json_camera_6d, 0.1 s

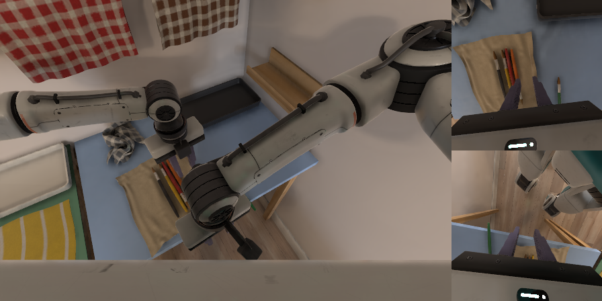R -19 199 479, 1 56 83, -84 45 -29, 40. L -117 53 587, 0 56 83, 82 -47 32, 33. Base. Head 0 56. Camera 570, 0 -56 -83
{"right": {"position": [-0.019, 0.199, 0.479], "rotation": [0.540, 0.697, -0.473, -0.842, 0.452, -0.295], "gripper": 0.040}, "left": {"position": [-0.117, 0.053, 0.587], "rotation": [-0.570, -0.679, 0.462, 0.822, -0.473, 0.317], "gripper": 0.033}, "base": [0.000, 0.000, 0.000], "head": [0.000, 0.976]}

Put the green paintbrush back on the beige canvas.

{"right": {"position": [-0.019, 0.199, 0.479], "rotation": [0.539, 0.697, -0.473, -0.842, 0.452, -0.295], "gripper": 0.040}, "left": {"position": [-0.089, 0.051, 0.586], "rotation": [-0.570, -0.680, 0.462, 0.822, -0.474, 0.316], "gripper": 0.030}, "base": [0.000, 0.000, 0.000], "head": [0.000, 0.976]}
